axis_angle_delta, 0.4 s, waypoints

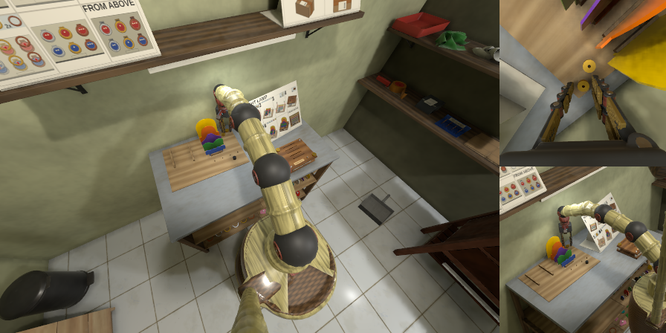R 846 -110 36, 0 0 -100, 68 73 0, 38. Base. Camera 43 156 873, 46 -26 -85, -49 -87 0

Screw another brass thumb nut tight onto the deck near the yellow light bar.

position: 0.0 0.0 -0.1; rotation: -0.10 -1.00 0.02 0.1; gripper: 0.0
